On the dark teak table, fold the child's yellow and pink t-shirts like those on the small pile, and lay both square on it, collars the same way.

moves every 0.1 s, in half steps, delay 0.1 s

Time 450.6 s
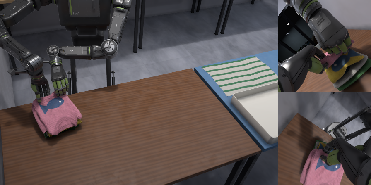C543 R392759507515586452473551582004t517539623i521559625m504557625r487553621l472554609e340687557 L414758522519588457475546585005t515461622i521440625m505440624r487444622l473442610e475723576

R494514517 L494512517
R497508511 L495508513
R500502506 L498504507
hold
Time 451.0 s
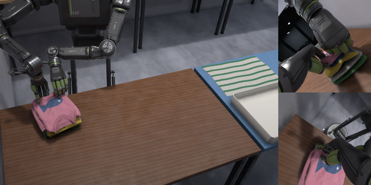C543 R391762510515586452473550582004t517539623i521559625m504557625r487553621l472554609e338688559 L412761524519588457474547585005t515461622i521440625m505440624r487444622l473442610e473724578

hold
hold
hold
hold
hold
hold
hold
hold
hold
hold
R500498503
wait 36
R505498506 L506498503
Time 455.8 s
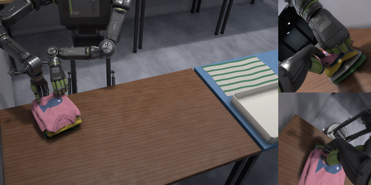C543 R390762510515586452473550582004t517539623i521559625m504557625r487553621l472554609e338688559 L412761524519588457474547585005t515461622i521440625m505440624r487444622l473442610e473725578

R507500510 L510500505500502500500e508510506
R508502512501502499500 L512502508e511516512
R506502513 L511502509500502500500e511514512
R508500512500502500500 L510500508500502500500e511508506
